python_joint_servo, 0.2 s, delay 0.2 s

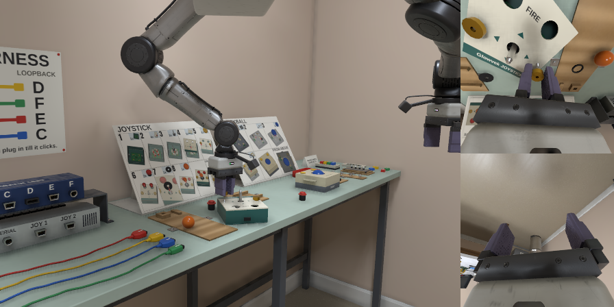R joints 59 -6 -88 50 62 -74 60, 537 87 247, 0 0 -100, 0 100 0, 94. L joints -55 9 -1 109 6 -55 133, -7 274 82, -3 0 -100, -79 -62 3, 21. Torso joints 735. Base. Camera -45 -825 362, 5 99 -15, 100 -5 1
right.servo_j([1.023, -0.100, -1.537, 0.879, 1.083, -1.300, 1.040])
right.gripper.move(0.094)
left.servo_j([-0.953, 0.160, -0.024, 1.894, 0.096, -0.968, 2.323])
left.gripper.move(0.021)
torso.move(0.735)
base.move(0.000, 0.000, 0.000)

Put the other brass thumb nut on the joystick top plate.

left.servo_j([-0.936, 0.150, -0.026, 1.837, 0.092, -0.901, 2.314])
left.gripper.move(0.013)
